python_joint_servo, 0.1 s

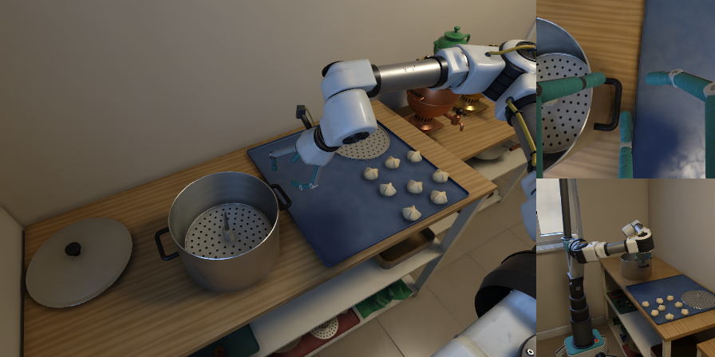R joints 108 42 -91 117 -108 80 16, 563 -63 211, 54 8 -84, -38 -86 -33, 55, tips 0 -34 200, 29 17 200, -29 17 200. Torso joints 323. Base. Camera 72 262 799, 61 -33 -72, -51 -86 -4
arm.servo_j([1.878, 0.728, -1.591, 2.039, -1.880, 1.394, 0.274])
arm.gripper.move(0.055)
arm.move_thumb(0.000, -0.034, 0.200)
arm.move_index(0.029, 0.017, 0.200)
arm.move_middle(-0.029, 0.017, 0.200)
torso.move(0.323)
base.move(0.000, 0.000, 0.000)

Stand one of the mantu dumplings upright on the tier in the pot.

arm.servo_j([1.869, 0.934, -1.632, 2.178, -1.997, 1.327, 0.232])
